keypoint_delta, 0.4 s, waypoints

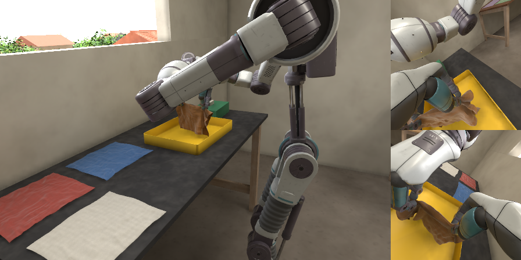R -90 386 1504, 1 100 -1, -54 0 -84, 0, tips 22 49 153, 29 67 153, 6 63 154. L 40 386 1420, 0 100 0, -55 0 -84, 0, tips 21 -45 153, 29 -63 155, 6 -64 154. Base. Camera 565, -1 35 94, 100 3 0

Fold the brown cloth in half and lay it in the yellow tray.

R494466491500500500501500500t502523491i500488495m501493496 L498465494500500500499501500t503476491i500517493m500506497 B500500500
